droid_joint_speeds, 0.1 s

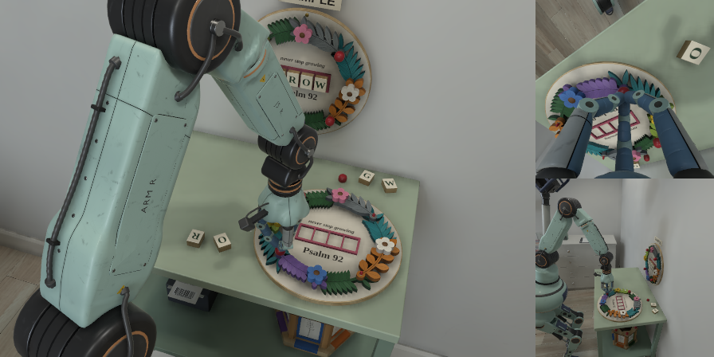R joints 19 18 123 6 30 -54, 357 -133 61, 2 -1 -100, 87 50 1, 0, tips 0 -8 147, 8 2 147, -6 2 147. Torso joints 231. Base. Camera -280 -272 812, 72 19 -67, 29 -96 4

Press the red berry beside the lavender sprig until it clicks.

[-0.01, -0.13, -0.03, -0.04, 0.16, 0.05, 1.00, 0.000, -0.023, 0.005, 0.021, 0.010, 0.010, -0.025, 0.009, 0.001, -0.001, 0.000, 0.000, 0.00]
